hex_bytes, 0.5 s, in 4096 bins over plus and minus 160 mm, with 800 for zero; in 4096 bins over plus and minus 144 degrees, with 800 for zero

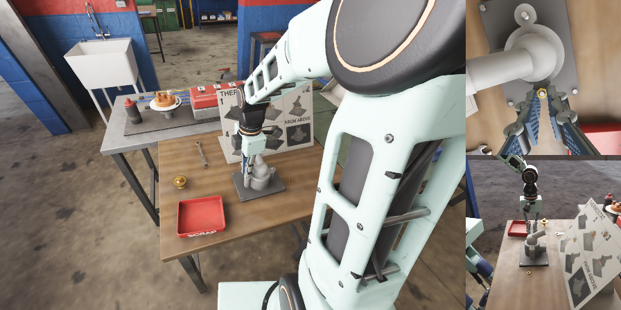R 49 501 421, 0 100 0, 34 0 -94, 12. Base. Camera 1459, 0 71 71, 100 0 0

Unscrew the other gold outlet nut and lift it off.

82283E7FE805802519D66800800800
